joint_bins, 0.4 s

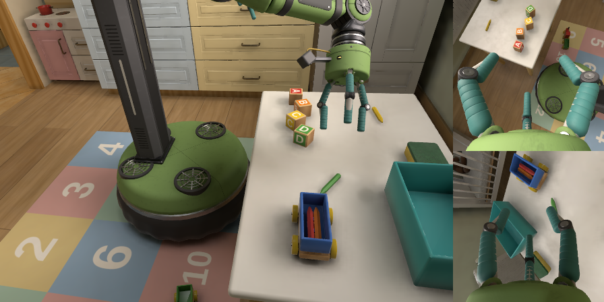R joints 49 29 -66 56 19 -94 -29, 525 -421 671, -3 -71 -70, -85 38 -36, 69. L joints 25 68 -74 141 25 -32 -138, 307 72 770, 34 -68 -64, -72 -63 28, 102. Torso joints 650. Camera 409 -967 1016, -17 77 -61, 98 17 -6

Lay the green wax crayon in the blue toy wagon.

127 126 128 124 127 131 129 172 127 127 126 125 124 130 129 255 99
